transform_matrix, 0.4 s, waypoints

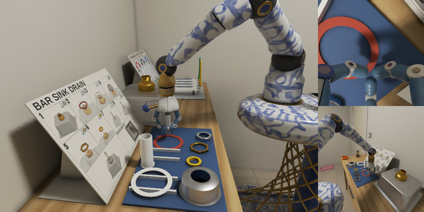R 519 169 831, 0 0 -100, 18 -98 0, 8, tips 0 -13 133, 10 6 132, -10 6 132. Base. Camera 433 873 1202, 15 -92 -35, -99 -15 -4
matrix: 0.985 0.175 0.003 0.519 0.175 -0.985 -0.002 0.169 0.003 0.002 -1.000 0.831; gripper: 0.008; thumb: 0.000 -0.013 0.133; index: 0.010 0.006 0.132; middle: -0.010 0.006 0.132
base: 0.000 0.000 0.000

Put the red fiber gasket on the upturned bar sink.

matrix: 0.985 0.175 0.003 0.520 0.175 -0.985 -0.002 0.164 0.003 0.002 -1.000 0.822; gripper: 0.033; thumb: 0.000 -0.025 0.133; index: 0.021 0.012 0.133; middle: -0.021 0.012 0.133
